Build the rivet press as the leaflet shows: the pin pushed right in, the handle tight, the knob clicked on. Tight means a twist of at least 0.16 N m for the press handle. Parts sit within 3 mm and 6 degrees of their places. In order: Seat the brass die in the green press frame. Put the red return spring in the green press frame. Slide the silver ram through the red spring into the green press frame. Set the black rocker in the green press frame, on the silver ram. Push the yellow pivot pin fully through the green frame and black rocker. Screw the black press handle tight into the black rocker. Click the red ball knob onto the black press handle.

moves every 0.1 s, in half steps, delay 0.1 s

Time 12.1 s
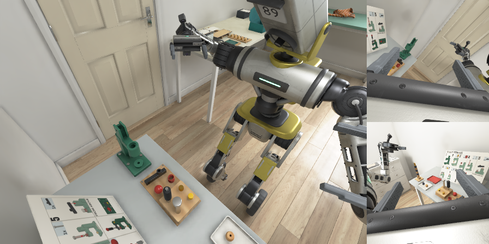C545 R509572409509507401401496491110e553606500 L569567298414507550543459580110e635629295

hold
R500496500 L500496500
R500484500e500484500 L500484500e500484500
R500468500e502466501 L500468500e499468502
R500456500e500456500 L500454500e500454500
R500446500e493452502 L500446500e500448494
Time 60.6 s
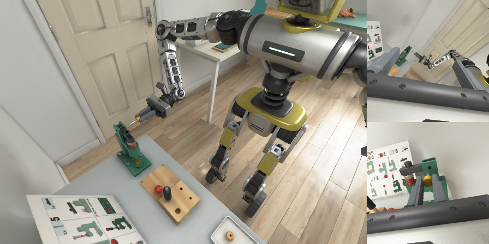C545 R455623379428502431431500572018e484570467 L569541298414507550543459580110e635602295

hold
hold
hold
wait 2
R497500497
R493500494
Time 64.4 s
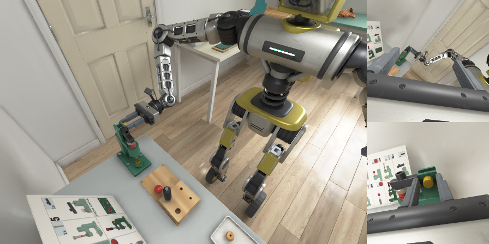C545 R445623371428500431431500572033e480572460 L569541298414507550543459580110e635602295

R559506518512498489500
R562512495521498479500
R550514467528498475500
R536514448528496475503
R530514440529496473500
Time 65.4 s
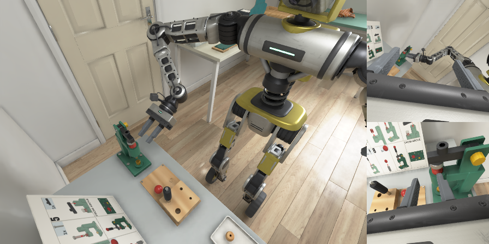C545 R466629354442555440427497568036e475567447 L569541298414507550543459580110e635602295

R529512444529498473500
R529512444529496473500
R529512444531496474500
R530512446531498472500
R530510446529498471500
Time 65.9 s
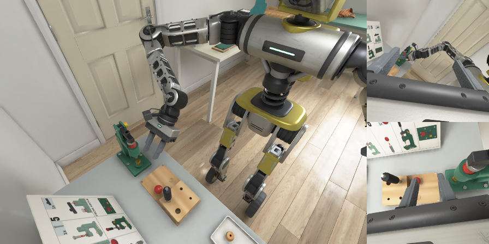C545 R473632341458579455424496565039e472564429 L569541298414507550543459580110e635602295

R530510446529498473500
R530508446529498473500
R533508445529496473503
R530506446529496473500
R530506448529498473500
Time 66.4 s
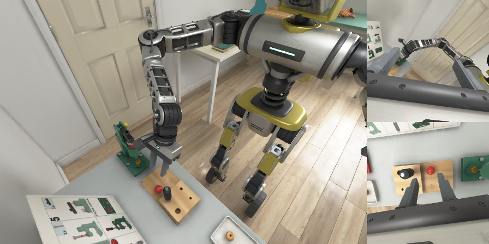C545 R482634325483597481421498562042e478562401 L569541298414507550543459580110e635602295

R526506455523498478500
R521504464518498482500
R513502477512498489500
R508500486508500494500
R504500495503500497500
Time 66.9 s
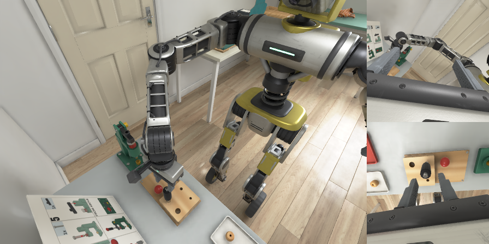C545 R488635315499600498420500560042e486564387 L569541298414507550543459580110e635602295

hold
R498502501500500500500
hold
hold
hold
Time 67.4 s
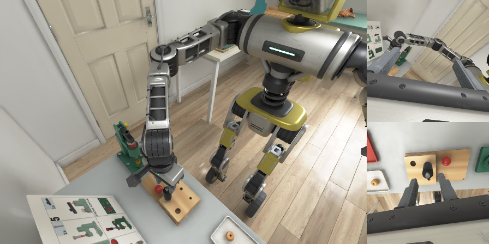C545 R488635315500600500420500560042e488565385 L569541298414507550543459580110e635602295

R498518499
R499536498
R501550498
R500552500
R500546500e511518493
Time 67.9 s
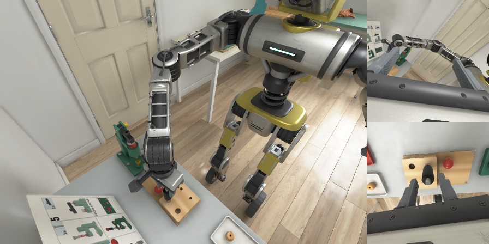C545 R488643314500600500420500560042e489569384 L569541298414507550543459580110e635602295

R500534500
R498516499
R500506500
hold
R500500500500500500460
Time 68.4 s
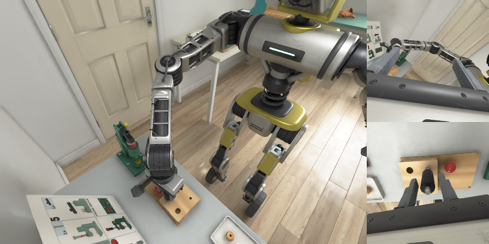C545 R488649314500600500420500560042e491572383 L569541298414507550543459580110e635602295

R500500500500500500460
R500500500500500500473
hold
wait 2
R500474500
R500446500
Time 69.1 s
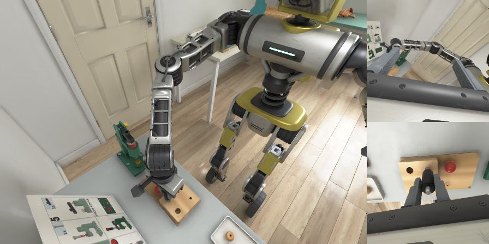C545 R488649315500600500420500560025e491572383 L569541298414507550543459580110e635602295

R497414503500502500500
R493398510500504500500
R482390520500508500500e471440527
R471396533500512500500e469440541
R460408549500516500500e468448551 Le503496505
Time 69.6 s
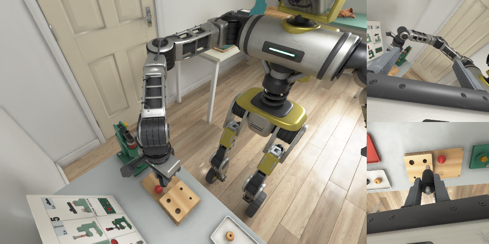C545 R485625317500600500423500563025e485561388 L569541297414507550543459580110e635602295

R451418559500520500500e468454559
R445432567501522498500
R440434570501524498500
R439438574502526501500
R440440574502526501500
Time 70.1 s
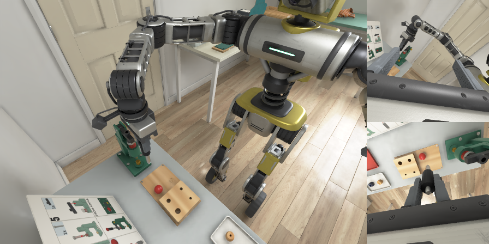C545 R469603336500600500439500579025e475548408 L569541298414507550543459580110e635602295

R444444569500524500500
R446448563500522500500e492476554
R458460550500516500500e496478541
R473472534500512500500
R487486515
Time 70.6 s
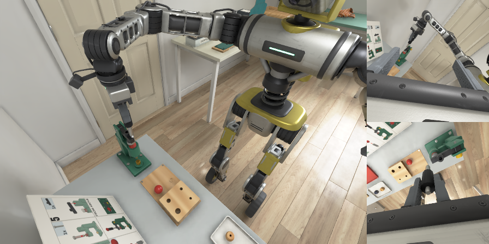C545 R458592350500600499452501588025e473544420 L569541298414507550543459580110e635602295

hold
hold
R500500500
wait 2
R488502513
R474506526
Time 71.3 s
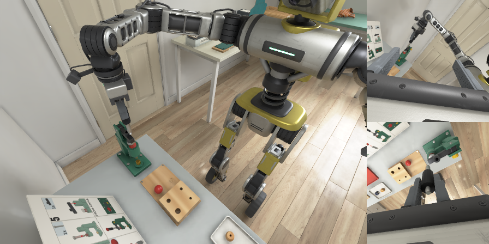C545 R456591351500600500454500589025e473543421 L569541298414507550543459580110e635602295

R471512529
R479518523
R488520513
R496518505
R500510500
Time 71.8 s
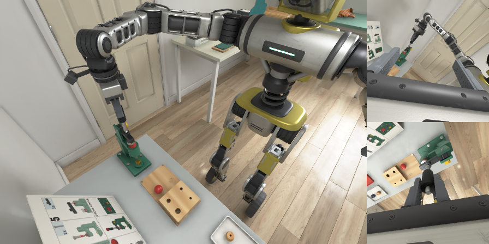C545 R451596357500600500454500589025e473546426 L569541298414507550543459580110e635602295

R500504500
hold
hold
R500500500500506500500
R500500500500540500500
R500502500500576500500
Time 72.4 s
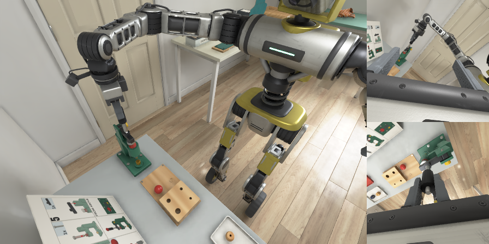C545 R451596357500600500455500589025e473546426 L569541298414507550543459580110e635602295

R500504500500594500500
R500506500500596500500
R500506500500596500500
R500506500500596500500
R500506500500598500500
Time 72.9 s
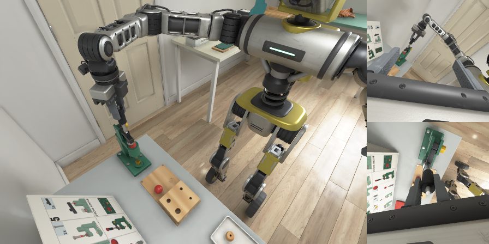C545 R451597357500600500532500595025e472547425 L570541298414507550543459580110e635602295

R500504500500598500500
R498504499500598500500
R498504499500596500500
R498504499499596502500
R498506499499598502500
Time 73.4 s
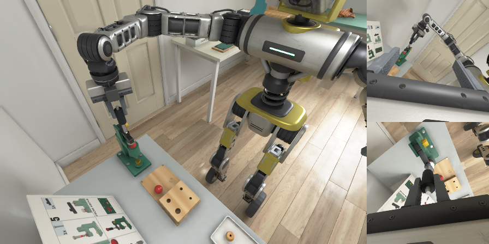C545 R451597357501600501594499535025e472548425 L570541298414507550543459580110e635602295

R498506499499598502500
R498504499499598502500
R496504499499598502500
R496506499499598502500
R496506499499596502500
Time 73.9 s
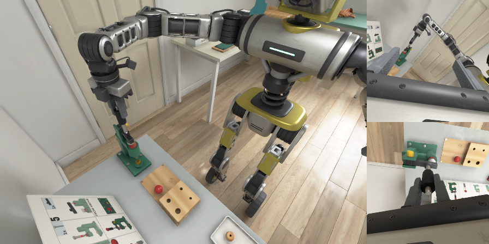C545 R451597357500600500586500449025e472549425 L570541298414507550543459580110e635602295

R496504501499596502500
R496506501499598502500
R496506501500598500500
R496506501500598500500
R495506503499598502500
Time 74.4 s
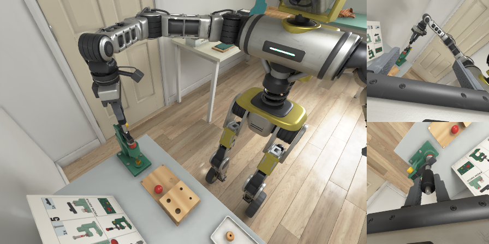C545 R451597357500600500515500401025e472550425 L570541298414507550543459580110e635602295

R495506503499598502500
R495506503500598500500
R495506503500598500500
R495506503500598500500
R496506505500598500500
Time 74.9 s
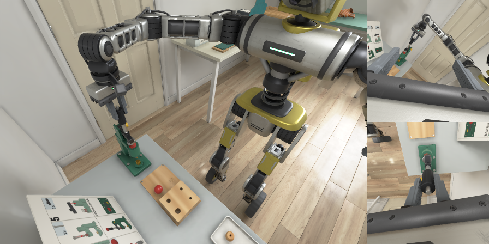C545 R451597356500600500432500426025e472551425 L570541297414507550543459580110e635602295

R496506505502598501500
R497506503502580501500
R497506503502542501500
R497506503500512500500
hold
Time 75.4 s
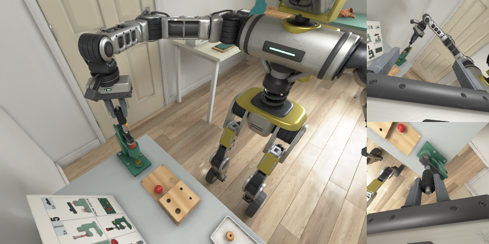C545 R451597356500600500401500489025e472552425 L570541297414507550543459580110e635602295

hold
R500500500
hold
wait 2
R498500501500500500511
hold
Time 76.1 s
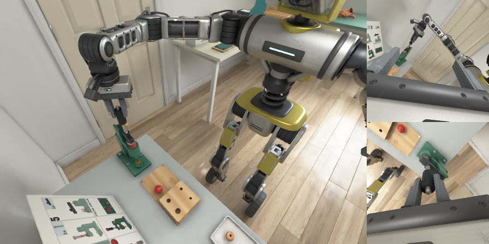C545 R451597356500600500401500489025e472552425 L569541298414507550543459580110e635602295

R500500500
hold
R500502500500486500500
R499504502500448500500
R499506504500412500500
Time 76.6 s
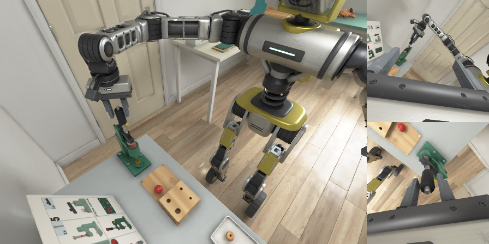C545 R451597357500600500404500474036e472552425 L569541298414507550543459580110e635602295

R499504504500396500500
R499502502500394500500e500494500
R500500500500394500500
R498498499500394500500
R498500499500394500500
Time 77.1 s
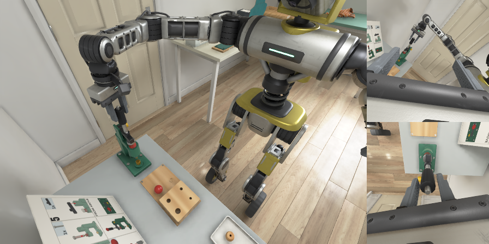C545 R451598357500600500458500409036e472552425 L569541297414507550543459580110e635603294

R500502500500394500500
R502500499500394500500
R500500500500394500500e500494500
R500500500500394500500
R500500500500394500500
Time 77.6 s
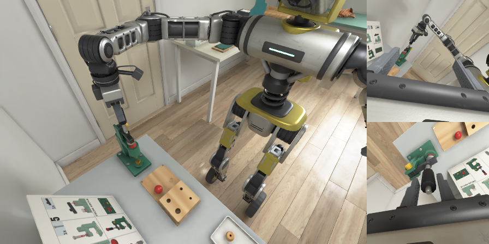C545 R451598357500600500551500414036e472553425 L569541298414507550543459580110e635602295

R500500500500394500500
R500500500500394500500
R500500500500394500500e500498500
R500500500500392500500
R500500500499392502500
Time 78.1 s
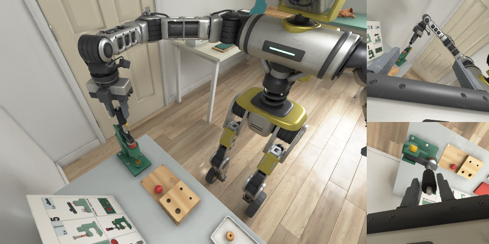C545 R451598357501600500600499493036e472553425 L569541298414507550543459580110e635602295

R500502500499394502500e500496500
R500500500500394500500
R500498500500394500500
R500500500500394500500
R500500500500394500500
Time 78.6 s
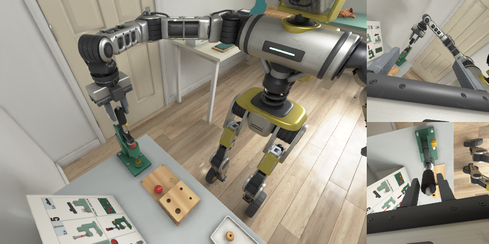C545 R451598357500600500561500579036e472552425 L569541298414507550543459580110e635602295

R500500500500394500500e500498500
R500500500500394500500
R500500500500394500500
R500500500500394500500
R500500500500394500500e501496502
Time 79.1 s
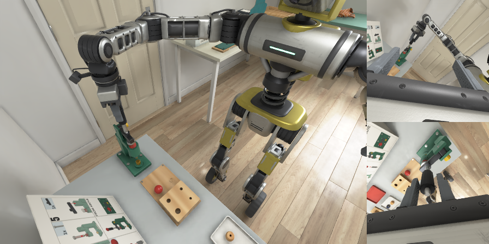C545 R451598357500600500470500595036e472553425 L569541298414507550543459580110e635602295

R500500500500406500500
R500500500500444500500
R500500500
hold
R500500500500502500493
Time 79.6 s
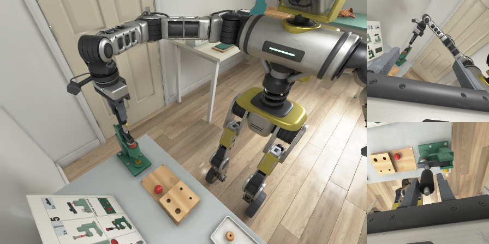C545 R451598357500600500425500566036e472552425 L569541298414507550543459580110e635602295

hold
R500500500500500500493
hold
R498500501499500502493
hold
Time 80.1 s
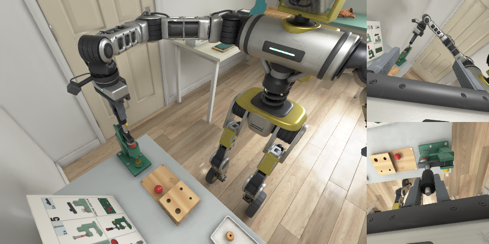C545 R451598357500600500425500566025e472553425 L569541297414507550543459580110e635602295

R498500501500514500500
R498500501500552500504
R499500502500588500500
R499500502500604500500e501496504
R499500502500606500500
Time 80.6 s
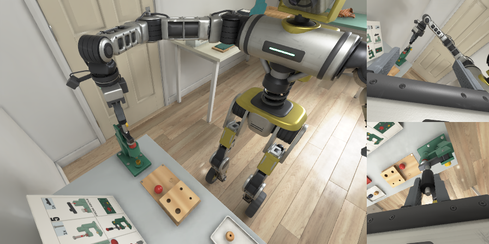C545 R451598357500600500461500592025e472553425 L569541297414507550543459580110e635602295

R498500499500606500500
R498500499502606501500
R498500499502606501500e501496498
R499500502499606502500
R499500502499606502500
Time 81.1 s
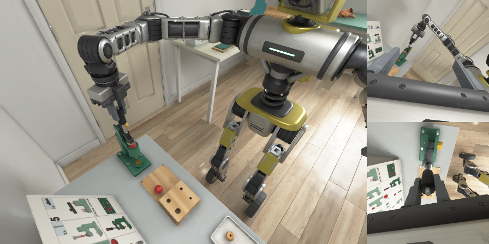C545 R451598357501600500553500585025e472553425 L569541297414507550543459580110e635602295

R498500499502608501500
R498500499502608501500e501498498
R498500501499606502500
R498500501499606502500
R498500501500606500500e500498500
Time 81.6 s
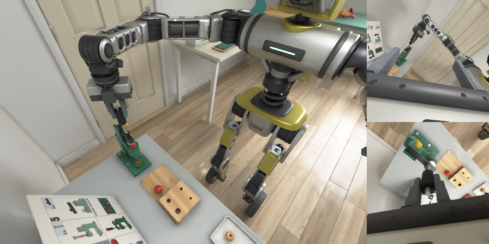C545 R451598357500600500600500503025e472553425 L569541298414507550543459580110e635602295

R498500501502606501500
R498500501502606501500
R498500501501608502500
R498500501499608502500e499496502
R498500501499606502500
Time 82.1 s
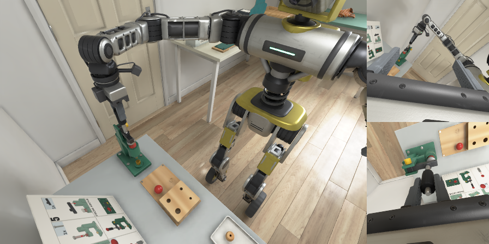C545 R451598357500600500559500419025e472553425 L569541297414507550543459580110e635602295

R498500501500606500500
R498500501502606501500
R498500501502606501500e501496498
R498500501502608501500
R498500501501608502500
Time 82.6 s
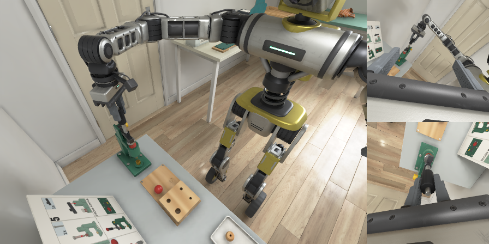C545 R451598357501600500467500406025e472553425 L569541297414507550543459580110e635602295

R499500502501606502500
R499500502499606502500e501494504
R498500501500606500500
R498500501500594500500
R498500501500556500500
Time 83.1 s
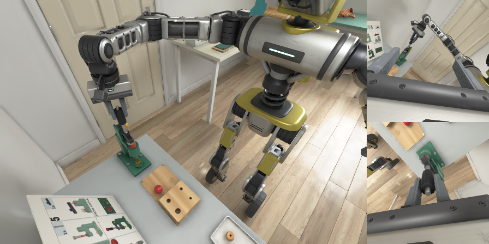C545 R451598357501600500404501474025e472553425 L569541297414507550543459580110e635603295

R499500502
hold
hold
R499500502502500501511
hold
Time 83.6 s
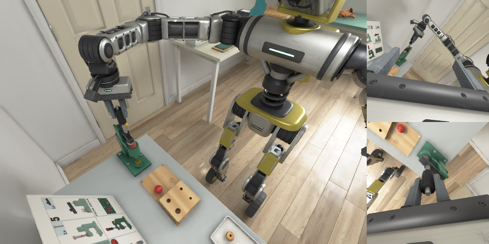C545 R451598357500600500401500489026e472553425 L569541297414507550543459580110e635602295

hold
R501500498
R501500498500486500500
R500500500500448500500
R500500500500412500500
R500500500500396500500e501496504
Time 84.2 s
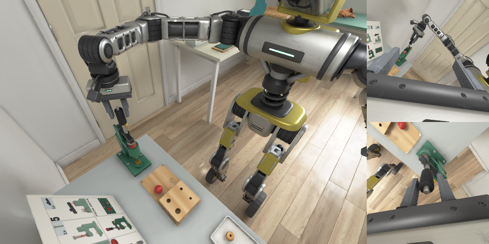C545 R451598357500600500403500474036e472553425 L569541298414507550543459580110e635602295

R500502500500394500500
R500500500500394500500
R500502500500394500500
R500500500500394500500
R500500500500394500500e500498500
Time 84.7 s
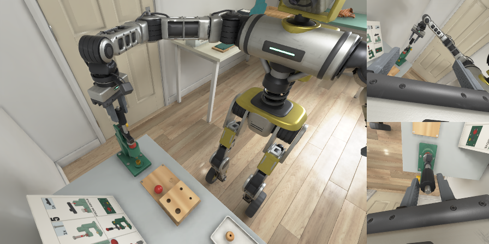C545 R451598357500600500466500406036e472553425 L569541298414507550543459580110e635602295

R500498500500394500500
R500498500500394500500
R500500500500392500500e500498500
R500500500500392500500
R500500500500394500500
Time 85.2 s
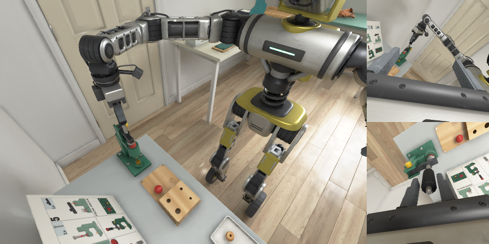C545 R451598357500600500559500419036e472553425 L569541298414507550543459580110e635602295

R500502500500394500500
R500500500500394500500e500496500
R500500500500394500500
R500500500500394500500
R500502500500394500500
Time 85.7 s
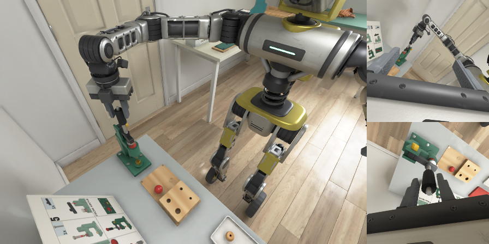C545 R451598357500600500600500503036e472553425 L569541298414507550543459580110e635602295

R500500500500394500500
R500500500500394500500e501494498
R500500500500394500500
R500498500499394502500
R500498500500394500500
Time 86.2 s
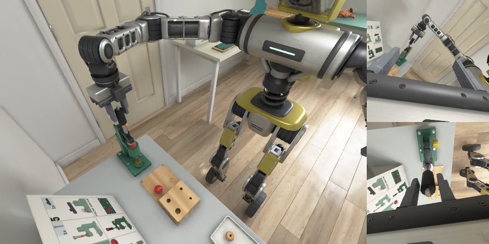C545 R451598357500600500545500589036e472553425 L569541298414507550543459580110e635602295

R500500500500394500500
R500500500500394500500e501496502
R500500500500392500500
R498500499500392500500
R500500500500406500500
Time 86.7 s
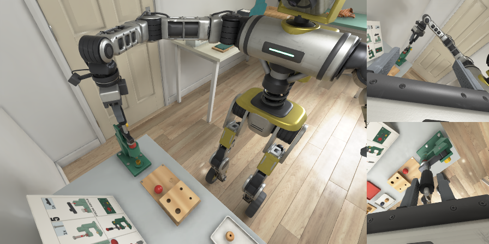C545 R451598357500600500460500592036e472553425 L569541298414507550543459580110e635603295

R500500500500446500500
R500500500
R500502500500498500500
R500502500500500500493
R500500500
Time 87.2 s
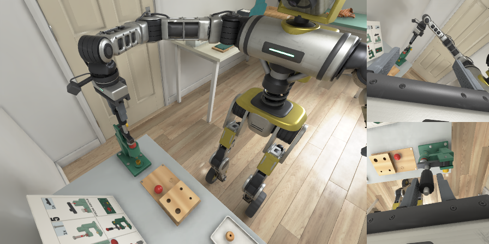C545 R451598357500600500425500566036e472553425 L569541298414507550543459580110e635602295

R500500500500500500493
hold
R499500502500502500493
hold
R499500502500512500500
